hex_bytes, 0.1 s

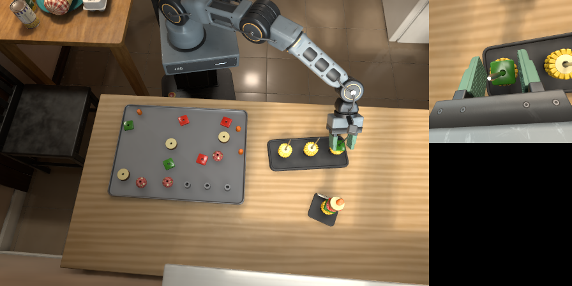R 388 933 338, 3 70 -71, -100 1 -4, 47. Camera 1865, -3 94 35, 100 4 0

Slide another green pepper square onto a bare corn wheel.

89B7FE767800800800807
